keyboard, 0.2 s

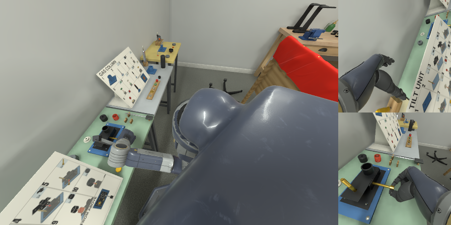R -268 587 289, -50 85 15, 28 0 96, 3, tips 16 34 124, 17 58 125, 7 45 62, -10 43 56, -22 42 51. L -484 300 -176, 0 100 0, 61 0 -80, 96, tips 15 12 123, 21 -106 124, 4 -106 125, -13 -107 122, -28 -104 102. Base. Head -57 50. Camera 625, 0 77 64, 100 0 0

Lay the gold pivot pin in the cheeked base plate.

R> a1 x3
